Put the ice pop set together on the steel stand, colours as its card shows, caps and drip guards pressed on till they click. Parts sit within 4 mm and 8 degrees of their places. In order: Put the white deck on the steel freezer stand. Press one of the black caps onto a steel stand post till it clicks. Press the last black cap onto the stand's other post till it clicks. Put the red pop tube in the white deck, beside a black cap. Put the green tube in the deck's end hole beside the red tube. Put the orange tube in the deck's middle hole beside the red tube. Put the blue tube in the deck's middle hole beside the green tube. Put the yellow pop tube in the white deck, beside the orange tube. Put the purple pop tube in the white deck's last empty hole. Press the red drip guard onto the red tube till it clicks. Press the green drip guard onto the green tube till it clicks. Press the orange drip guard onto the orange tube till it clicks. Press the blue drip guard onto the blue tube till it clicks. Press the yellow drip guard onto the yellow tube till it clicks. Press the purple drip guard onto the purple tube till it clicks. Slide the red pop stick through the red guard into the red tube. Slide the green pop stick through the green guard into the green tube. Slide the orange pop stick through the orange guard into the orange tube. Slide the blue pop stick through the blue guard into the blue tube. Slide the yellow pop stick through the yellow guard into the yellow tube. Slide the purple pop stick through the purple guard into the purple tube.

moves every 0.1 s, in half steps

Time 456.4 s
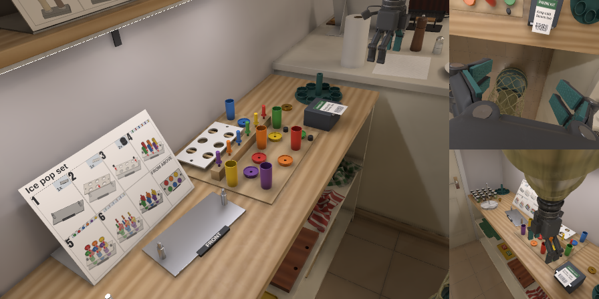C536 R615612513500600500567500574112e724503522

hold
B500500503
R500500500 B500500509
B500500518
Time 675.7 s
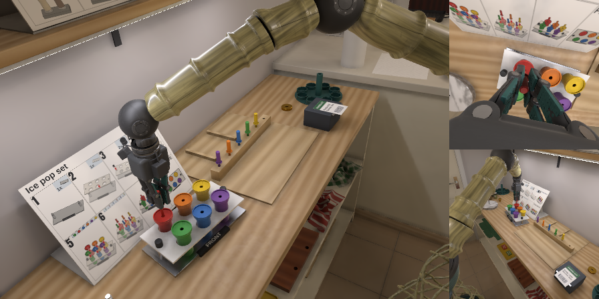C536 R443653408499600500565501576011e552551440

R500510500
R502510499
R502510499
R500510500
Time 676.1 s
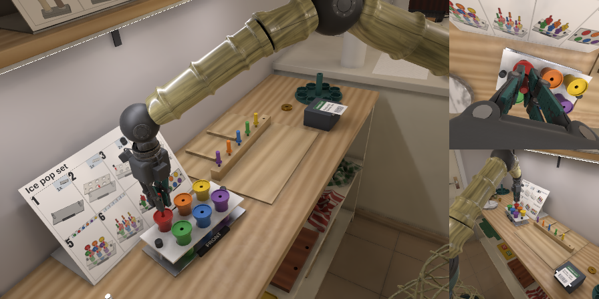C536 R444655408500600500565501576011e551552440

R499510498
R499510498
R500510500
R500510500
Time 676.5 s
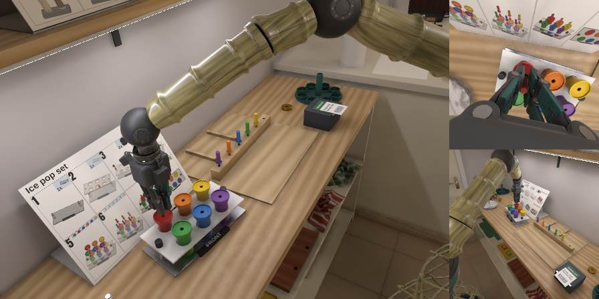C536 R443658408500600500565501576011e551553439

R500510500
R500510500
R502510499
R502510499
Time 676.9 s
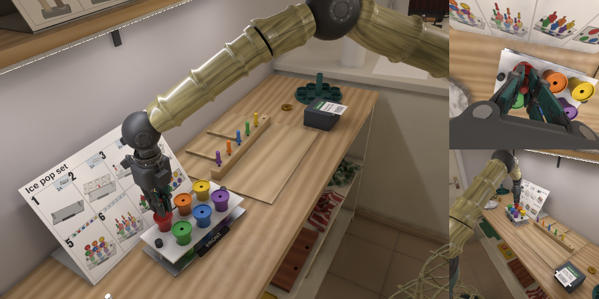C536 R443660408500600500565501576011e550554439

R500510500
R500510500
R500510500
R500510500
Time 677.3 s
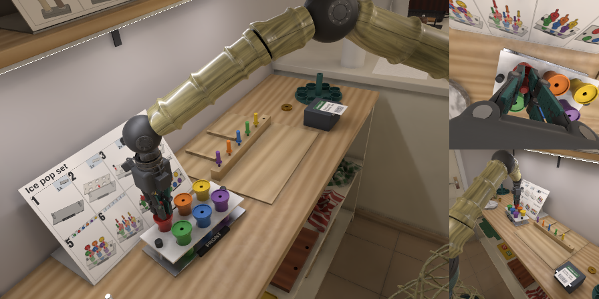C536 R443662408500600500565501576011e550555439

R500510500
R500508500
hold
R500500500
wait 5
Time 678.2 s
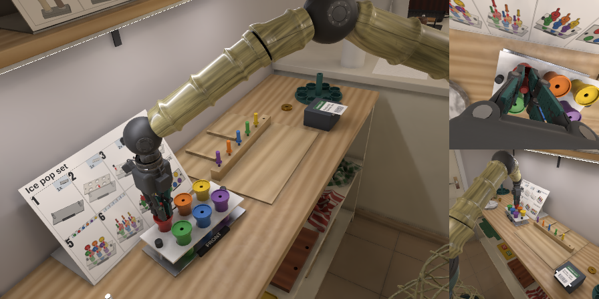C536 R443663408500600500565501576011e549556439

R500500500500500500521
hold
hold
hold
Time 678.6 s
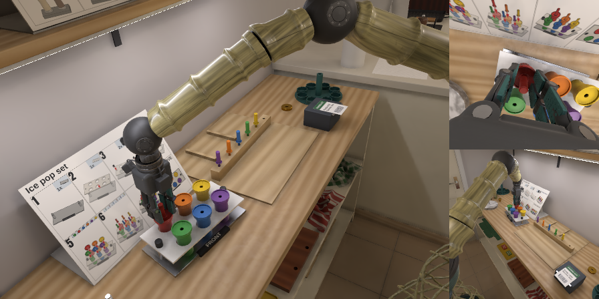C536 R443663408500600500565501576032e549556439

hold
hold
R502478499
R502456499
R503434501
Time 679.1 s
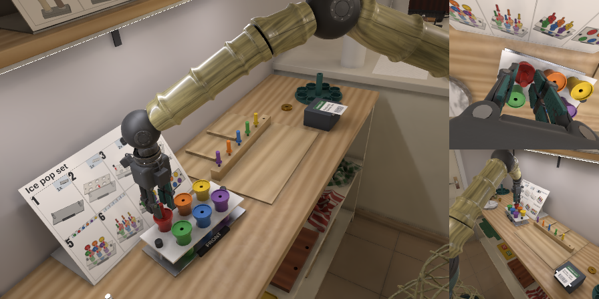C536 R444657408500600500565501576032e550554439

R506424506
R515416526
R526416550
R541438576e542436557
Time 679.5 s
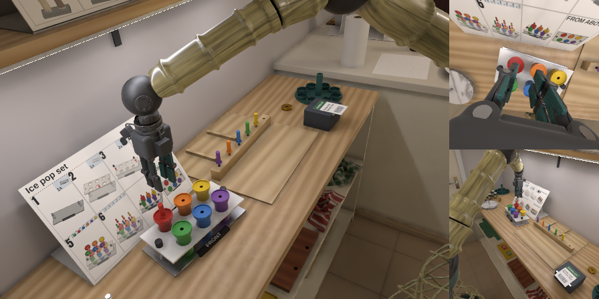C536 R448640416499600500565501576032e557542443

R555468595e544442572
R558492605e545448574
R559504607501500497500e542458573
R561510606e541466571
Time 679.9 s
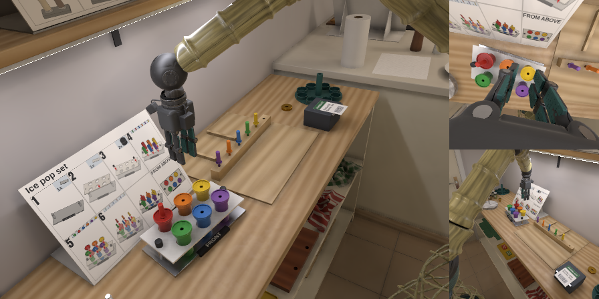C536 R460638438499600500565501576032e567530459

R559510607e543470570
R559510607e543474570
R559510607502500499503e544476569
R559512607
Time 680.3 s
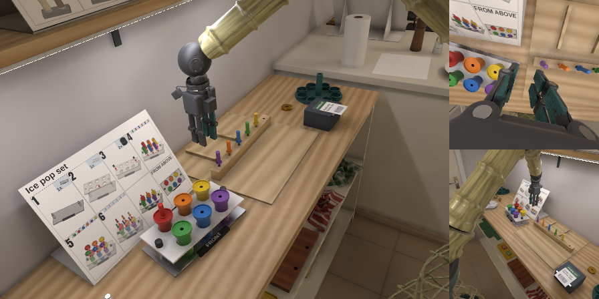C536 R473641462499600500565500576034e576524474

R559510607
R561510606
R561510606e548490567
R558510605e546496568
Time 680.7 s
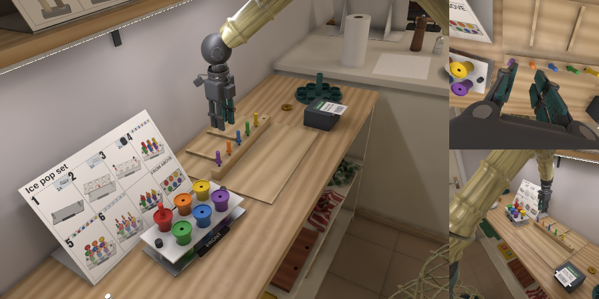C536 R485643483499600500565500576035e587521489

R559512607e546498564
R557514603e546500559
R554516594e541504555
R546520580e533508546
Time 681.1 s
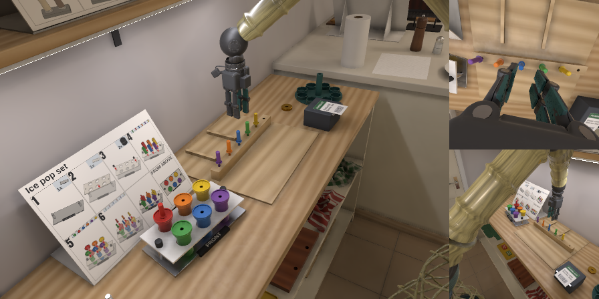C536 R498646507499600500565500576035e597521503

R536520567e524510537
R527520547e512510525
R518520531e505508518
R510518517502500499500e499508510
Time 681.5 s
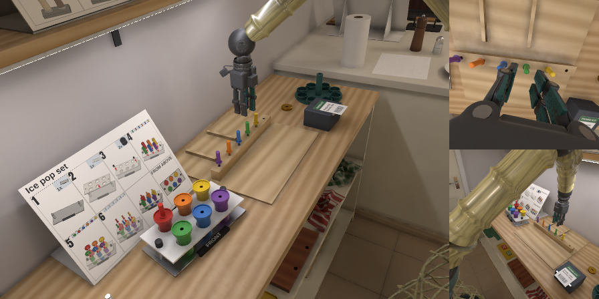C536 R503651517500600500565500576035e601523510

R506514510
R503512505
R503510501
hold
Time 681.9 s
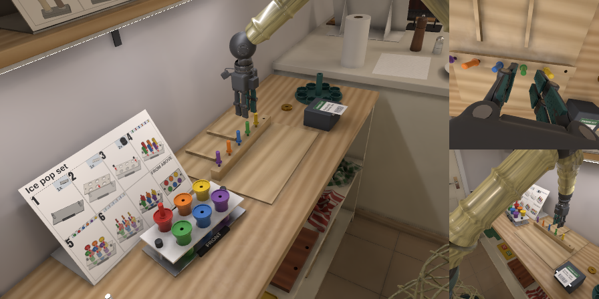C536 R504654518500600501565500576035e601524511

hold
R500498500
hold
R500502500
R501518497
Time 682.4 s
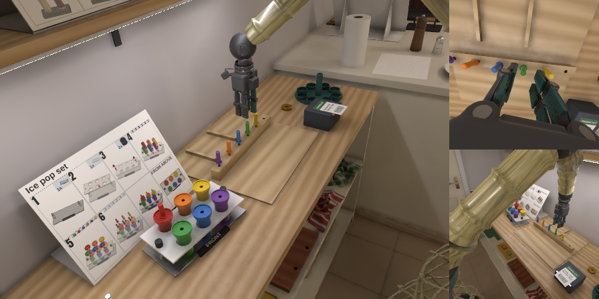C536 R504654518500600501565500576035e601524511

R502534496
R502548499
R502554499
R501550497
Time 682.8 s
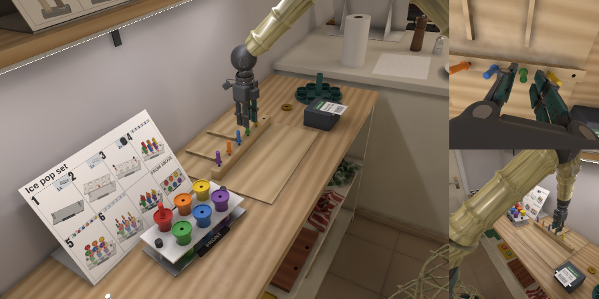C536 R505665518500600500565499576035e596528511

R501542497e483522507
R499530498
R500520500
R500508500
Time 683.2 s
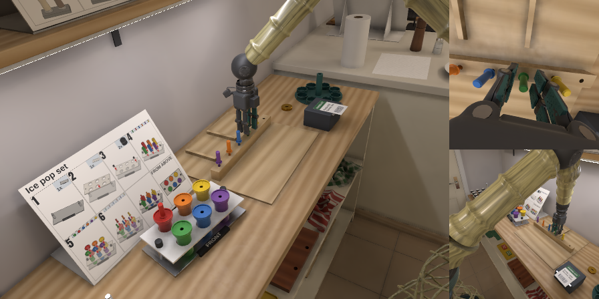C536 R504671518500600501565499576035e593532512

hold
hold
R502498499500500500465
hold
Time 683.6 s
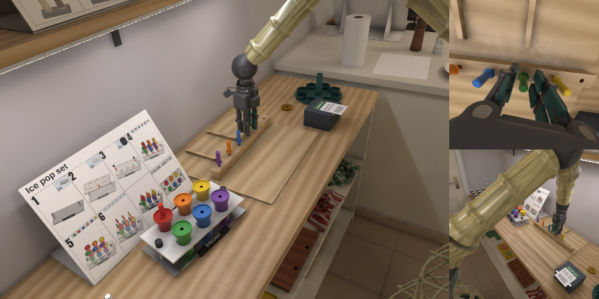C536 R505671518500600501565500576023e593532512

hold
hold
R499500498
hold
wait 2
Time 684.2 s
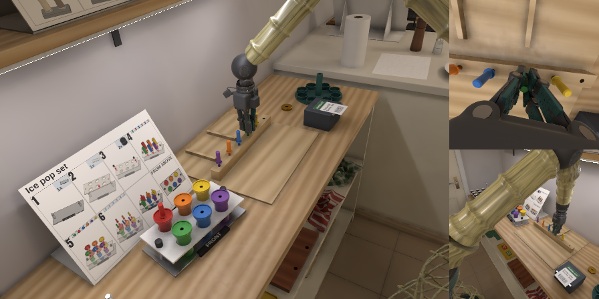C536 R504671518500600500565500576008e593532512

R500478500
R500456500
R501436497
R501424495e533466493
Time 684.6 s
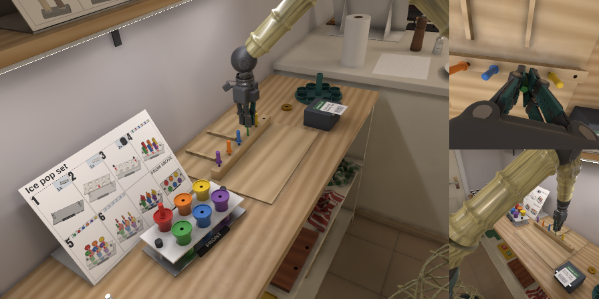C536 R505663518500600500565500576008e597528511

R498410485e537460488
R497404471e534456478
R494410441e522454462
R488428410e506458450
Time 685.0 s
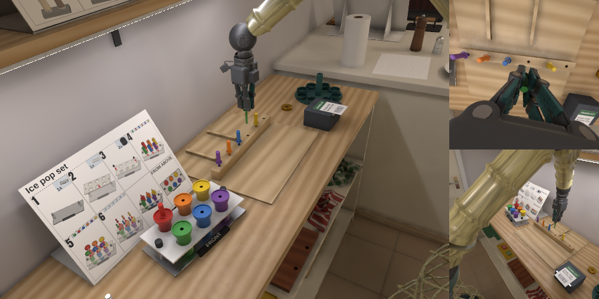C536 R504643511500600500565500576008e604518506

R484458392e489468441
R482482384e479478439
R476496382e469486437
R470500383e462492439
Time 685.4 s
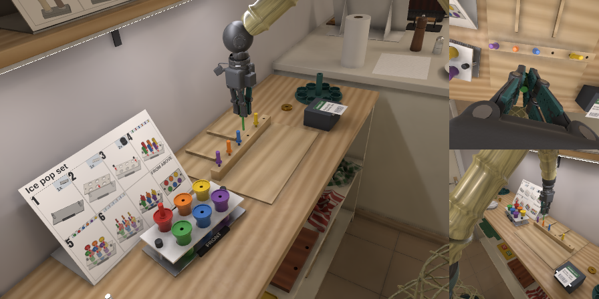C536 R500637486500600501565499576008e600512492

R464500385e458498439
R459500385e457502437
R455498385e455508434
R451500390e453512435
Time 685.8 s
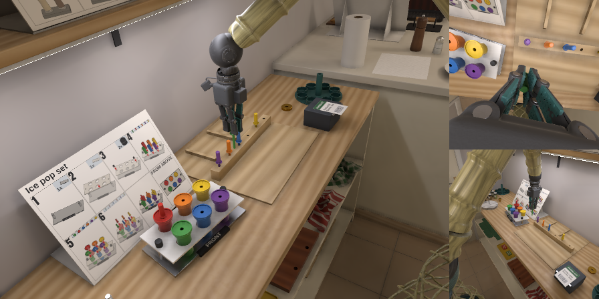C536 R491637461501600501565499576008e590512477

R446500390e453516435
R444500391e453520435
R444500391e454526432
R444498394e454528432
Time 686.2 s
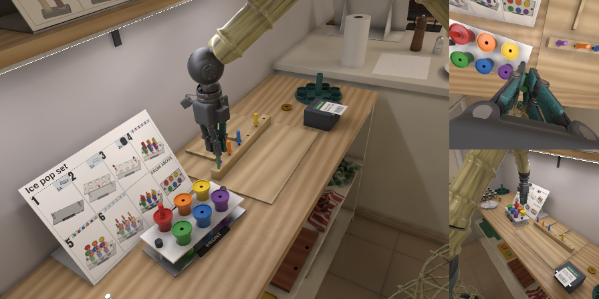C536 R479638437501600501565499576008e579517462

R444500394e455532434
R442502395
R446506397
R450508404
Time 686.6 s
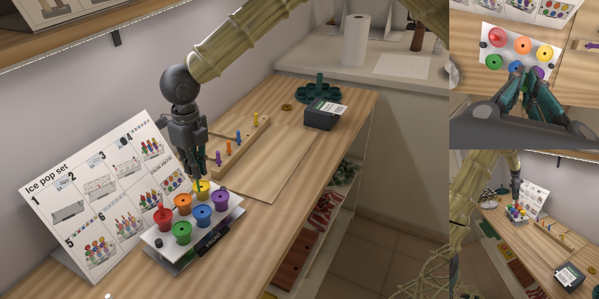C536 R467638414501600501565499576008e569525446

R458510418
R464514433
R473516453e477532476
R482518469
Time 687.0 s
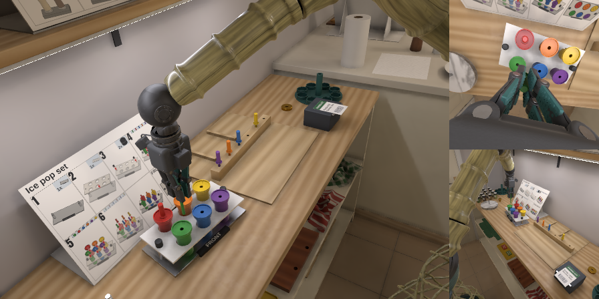C536 R459641399501600501565499576008e562534436

R490516483
R495514487
R498512492
R499510498
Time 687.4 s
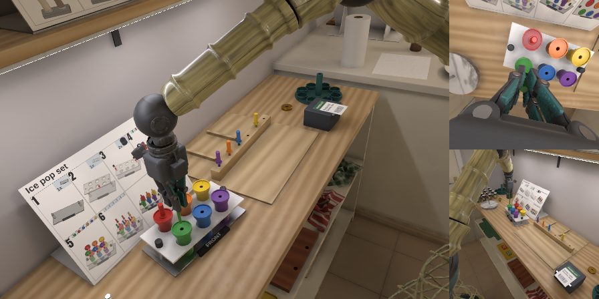C536 R457644396501600501565499576008e560537434

R500504500
hold
hold
hold
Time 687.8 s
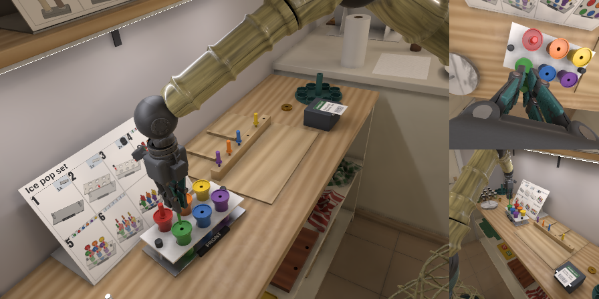C536 R457645396500600501565499576008e560537434

hold
hold
R500502500
R500506500
R500508500498500501500
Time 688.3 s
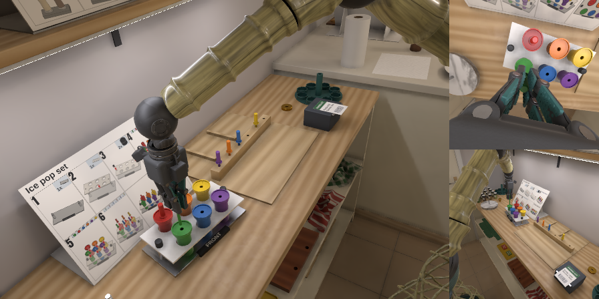C536 R457646396500600501565499576008e560537434

R500508500
R503508501
R503510501
R500512500
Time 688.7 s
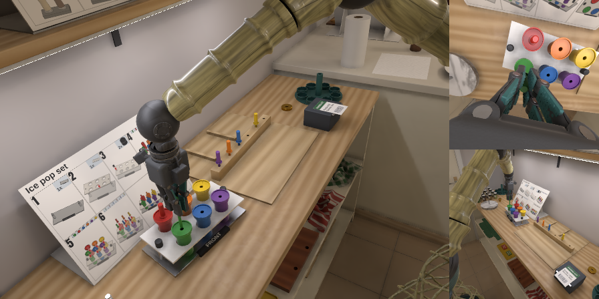C536 R458648396500600500565500576008e559538434

R500512500
R500510500
R500510500
R500510500
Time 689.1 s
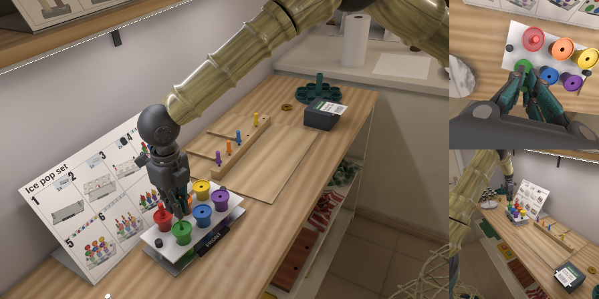C536 R457651396500600500565500576008e559539434

R499510498
R501510497
R502510499
R501510502
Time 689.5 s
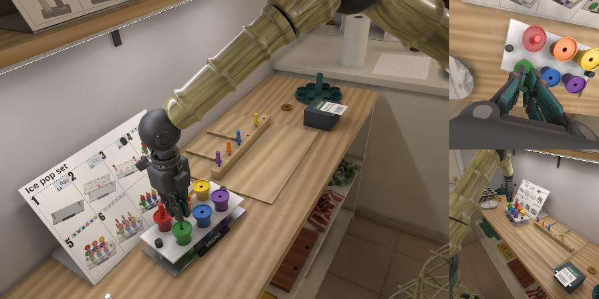C536 R457653396500600500565500576008e558540434

R500510500
R500510500
R500510500
R500510500
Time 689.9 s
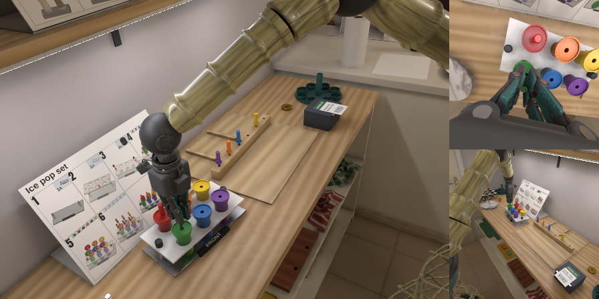C536 R457655396500600500565500576008e557541433

R500510500
R500510500
R502510499
R502510499
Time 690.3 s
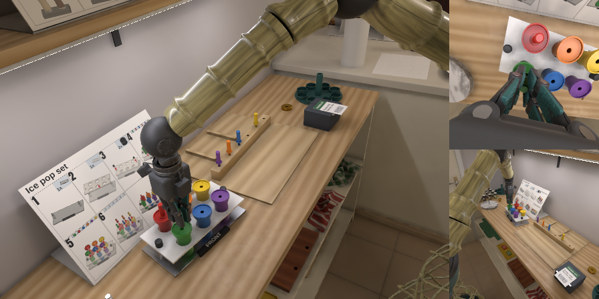C536 R457658396500600500565500576008e557542433

R500510500
R500512500
R500512500
R500510500
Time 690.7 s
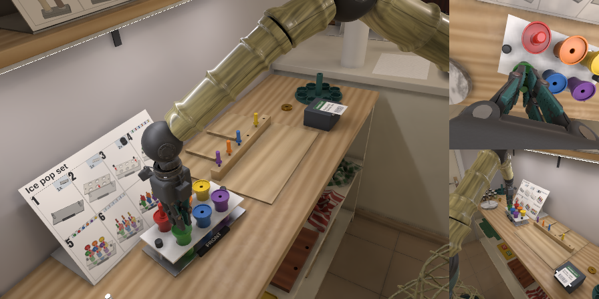C536 R457660396500600500565500576008e556543433

R500508500
R500510500
R500510500
R500510500
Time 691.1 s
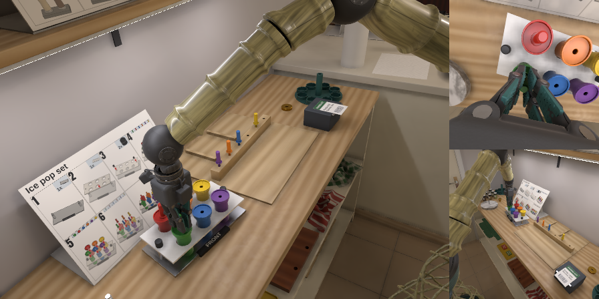C536 R457663396500600500565500576008e555544433

R500510500
R500508500
R500500500
hold
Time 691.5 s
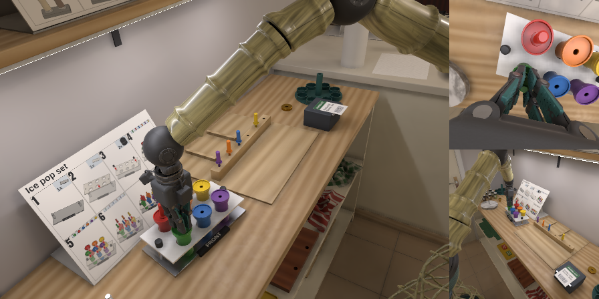C536 R457663396500600500565500576008e555545433

hold
R502500499
hold
hold
R500500500500500500524
